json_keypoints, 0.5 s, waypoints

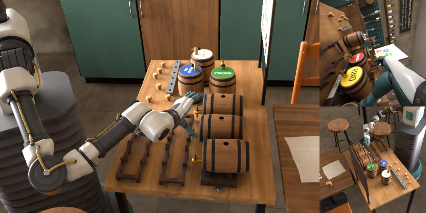R 531 -324 170, 71 2 -71, 41 81 43, 96, tips 16 -21 118, 21 115 119, 4 115 120, -13 116 116, -28 113 96. Base. Camera 166 -1156 918, 22 77 -60, 93 -35 -10
{"arm": {"points": [446.5, -326.7, 255.3, 507.6, -370.6, 145.3, 554.7, -277.1, 195.3], "thumb": [15.5, -21.4, 118.1], "index": [20.8, 114.7, 119.2], "middle": [3.8, 115.3, 120.2], "ring": [-12.7, 116.2, 116.1], "little": [-28.3, 112.6, 96.3]}, "base": [0.0, 0.0, 0.000]}

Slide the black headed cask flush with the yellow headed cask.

{"arm": {"points": [457.6, -442.7, 275.3, 504.2, -466.7, 152.8, 549.6, -374.6, 206.9], "thumb": [15.4, -21.7, 117.9], "index": [20.7, 115.2, 119.3], "middle": [3.9, 115.1, 120.3], "ring": [-12.6, 116.3, 116.1], "little": [-28.1, 112.8, 96.5]}, "base": [-0.1, 0.0, 0.000]}
